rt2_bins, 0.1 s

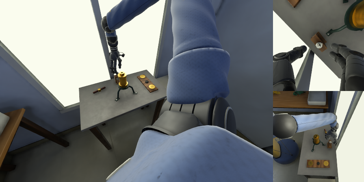R 737 -496 146, 0 0 -100, -42 91 0, 75, tips 0 -50 176, 15 49 178, -15 48 178. Base. Camera 110 -67 609, 47 -52 -71, -74 -67 0

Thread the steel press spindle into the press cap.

0 128 128 126 128 128 128 145 128 132 128 128 124 128 128 123 128 128 128 128
